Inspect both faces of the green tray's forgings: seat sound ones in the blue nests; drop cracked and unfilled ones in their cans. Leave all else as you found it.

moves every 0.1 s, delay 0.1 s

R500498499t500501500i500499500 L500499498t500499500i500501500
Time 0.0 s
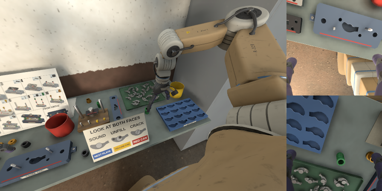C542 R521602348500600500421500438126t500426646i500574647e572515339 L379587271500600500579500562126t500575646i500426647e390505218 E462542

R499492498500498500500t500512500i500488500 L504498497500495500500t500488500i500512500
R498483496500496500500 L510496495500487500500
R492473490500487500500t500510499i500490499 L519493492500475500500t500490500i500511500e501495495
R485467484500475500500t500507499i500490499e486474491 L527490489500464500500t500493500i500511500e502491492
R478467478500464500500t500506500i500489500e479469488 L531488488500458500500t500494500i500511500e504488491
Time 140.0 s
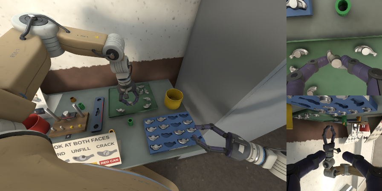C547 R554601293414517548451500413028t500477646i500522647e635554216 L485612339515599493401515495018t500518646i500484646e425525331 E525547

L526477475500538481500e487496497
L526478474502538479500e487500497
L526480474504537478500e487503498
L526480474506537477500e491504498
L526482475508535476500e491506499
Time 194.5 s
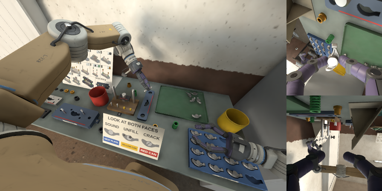C547 R554600293414518548451500413030t500476646i500523646e636553216 L506592350554566448519550584015t500515645i500483646e445530332 E525547

L501498497
hold
hold
hold
hold
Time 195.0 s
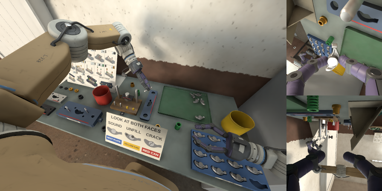C547 R554600293414517548451500413030t500476646i500523646e635553216 L506592350554566448519550584015t500515645i500483646e444530332 E525547

L493492496503501502500
L486486493508502505500
L473484491514504509500
L461487489519507512500e461471493
L452492489522509514500e460469489
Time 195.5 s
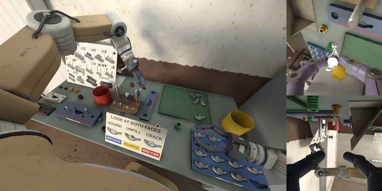C547 R554600293414517548451500413030t500476646i500523646e635553216 L496588347543580459519536591015t500515645i500483646e432522330 E525547

L447496490523511515500e465468485
L445499494522513516500e474473485
L444502499520514516500e478480486
L442506505518515515500e479487488
L440509509516516513500e479493489
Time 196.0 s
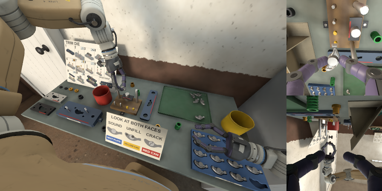C547 R554600293414517548451500413030t500476646i500523646e635553217 L468589347514598488535507594015t500515645i500483646e415510323 E525547

L441511515512517511500
L441514521509517509500
L448516525506516506500
L455518526503514504500
L469518521501510502500
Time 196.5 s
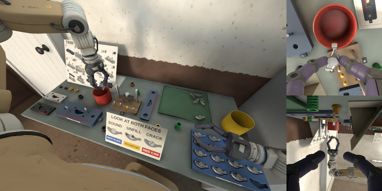C547 R554600293414517548451501413030t500476646i500523646e635553217 L440596358500600500559499581015t500515645i500483646e405513320 E525547

L482516515500506500500
L492509507
L497502502500501500500
hold
hold
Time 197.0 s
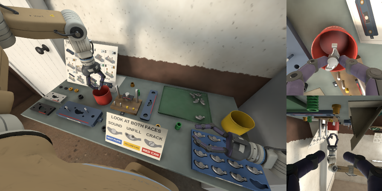C547 R554600293414517548451501413030t500476646i500523646e635553217 L435601362500600500563500577015t500515645i500483646e404515320 E525547

hold
hold
L501498499
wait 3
L501506499
L502514499
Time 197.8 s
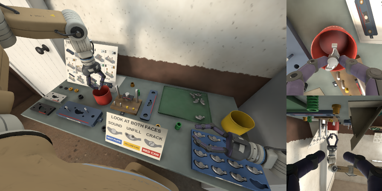C547 R554600293414517548451500413030t500476646i500523646e635553217 L436601362500600500563500577015t500515645i500483646e405516321 E525547

L502518499
L501516498t500493498i500512496
L500509498t500498499i500504499
L500503498t500501500i500499500
Lt500503500i500497500
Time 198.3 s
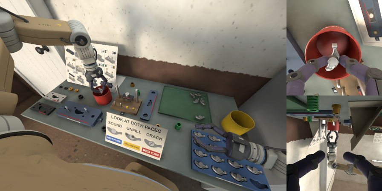C547 R554600293414518548451500413030t500476646i500523646e635553217 L436609362500600500563500577017t500516646i500483646e405519322 E525547

Lt500504500i500495500
Lt500508500i500493500
Li500495500
hold
hold
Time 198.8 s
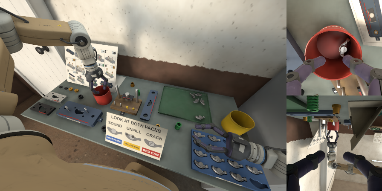C547 R554600293414517548451500413030t500476646i500523646e635553217 L436609362500600500563500577032t500525646i500476646e405519322 E525547

hold
L499490499
L500482498
L505478495500499500500
L511479490500498500500
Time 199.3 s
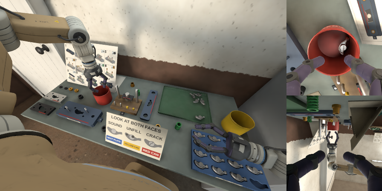C547 R554600293414517548451501413030t500476646i500523646e635553217 L437603361500600500562500578033t500525646i500476646e405517321 E525547

L523480481500495500500
L533483472500493500500
L541485465500492500500
L546486461499491500500
L548488459499491500500e528482504
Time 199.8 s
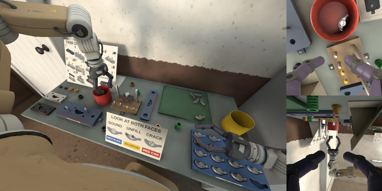C547 R554600293414517548451500413030t500476646i500523646e635553217 L454595348500600501553499585033t500525646i500476646e409512322 E525547

L547489460499491500500e534478502
L547490459499491500500e537481502
L548491459499491499500e539487503
L544492463499491499500e538491503
L540493466499492499500e537492501
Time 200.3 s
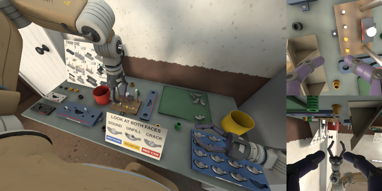C547 R554601293414517548451500413030t500476646i500523646e635553217 L480591327500600501537499593033t500525646i500476646e427503323 E525547

L530495473499494499500
L520497481499496499500
L510498490
hold
hold
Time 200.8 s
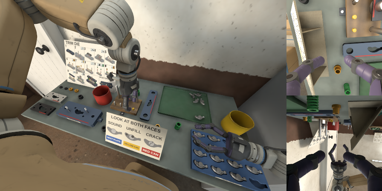C547 R554601293414517548451500413030t500476646i500523646e635553217 L488590321500600500533500594033t500525646i500476646e436502322 E525547

L498499500500500500500
hold
B501498494
B504494482
B507490468
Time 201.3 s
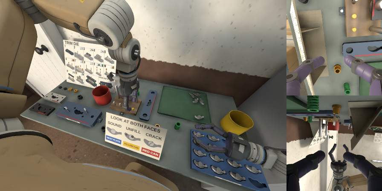C547 R554600293414518548451501413030t500476646i500523646e635553218 L488590321500600500533500594033t500525646i500476646e435502322 E525547

B509486455
B511482444
B512478434
B513476428
B515474421
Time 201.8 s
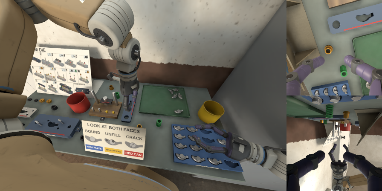C547 R554600293414518548451500413030t500476646i500523646e635553217 L488590321500600500533500594033t500525646i500476646e437502322 E525547

B515474421
B515474420
B514475424
B514477427
B512479436
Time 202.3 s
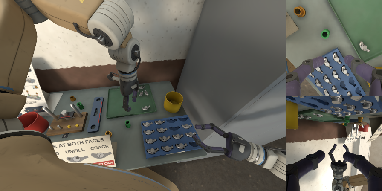C547 R554601293414517548451500413030t500476646i500523646e635553217 L488590321500600500533500594033t500525646i500476646e436501322 E525547

B510483447
B508486457
B506491470
B503495484
hold
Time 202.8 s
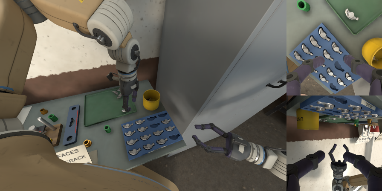C547 R554601293414517548451500413030t500476646i500523646e634553217 L487590321500600500533500594033t500525646i500476646e435502322 E525547

hold
hold
hold
L499500501t500499500i500501500
L495503508500498500500t500498499i500504499
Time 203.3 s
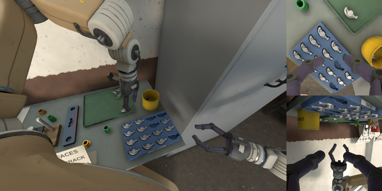C547 R554601293414517548451500413030t500476646i500523646e635553217 L487590321500600500533500594032t500525646i500476646e436502322 E525547

L491508518500497500500t500494499i500509498
L486514532500495500500t500498500i500502500
L481520543500493500500t500501501i500498501
L478524551501491500500
L476527555501490500500
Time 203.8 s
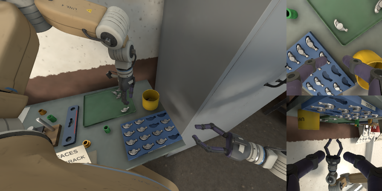C547 R554601293414517548451500413030t500476646i500523646e635553217 L480599338500600499523501597028t500523646i500478646e432509326 E525547

L477527555501490500500
L477528554501490499500i500499500
L478528552502491499500
L480528546502492500500
L486523533502495500500e512526507
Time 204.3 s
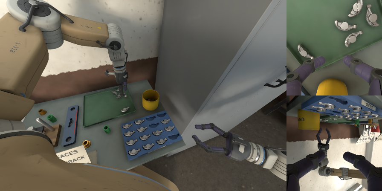C547 R554600293414518548451500413030t500476646i500523646e635553217 L469613365500600499507501600030t500524646i500477646e433521330 E525547

L491518521501496500500e509526506
L496509509501498500500
hold
L500499499
hold
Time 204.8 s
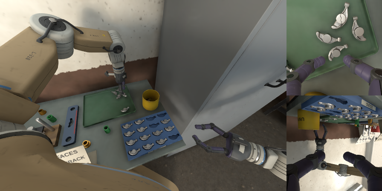C547 R554600293414517548451501413030t500476646i500523646e635553216 L467618371500600500503500600030t500524646i500477646e435527332 E525547

hold
hold
L501506499
L501514499
L500517499
L500514499
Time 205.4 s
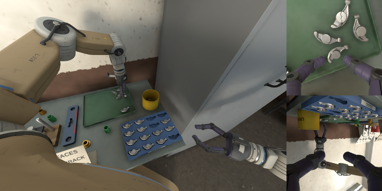C547 R554600293414517548451500413030t500476646i500523646e635553216 L467624371500600500503500600030t500524646i500477646e436530332 E525547

L499509499
L499506499t500495500i500505500
L499504499
Lt500495500i500505500
L500500498t500495500i500505500
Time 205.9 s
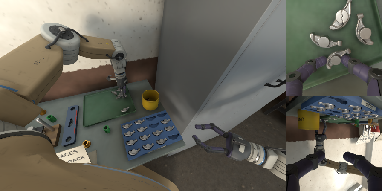C547 R554600293414517548451500413030t500476646i500523646e635553216 L467627371500600500503500600022t500519646i500481647e436533333 E525547

Lt500498499i500502499
Lt500494498i500508497
L499499499t500491496i500514494
R498498499501500500500t500501500 L499498499t500489496i500516494
R492497499506498498500t500504499i500495499 L499490499
